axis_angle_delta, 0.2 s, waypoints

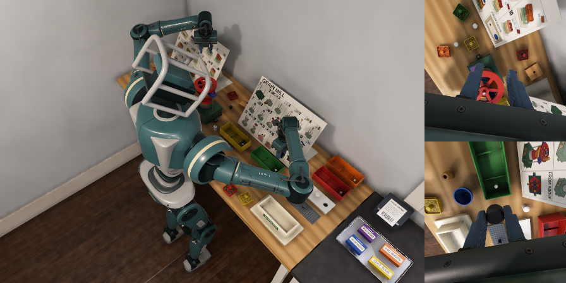R 431 -258 177, 0 -1 -100, 100 0 0, 27. L 483 356 363, 16 20 -97, 78 -62 0, 37. Base. Camera -340 -717 1371, 38 47 -79, 78 -63 0

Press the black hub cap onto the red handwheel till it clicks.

right position: -0.1 6.2 2.5; rotation: 0.95 0.32 0.02 0.2; gripper: 0.0
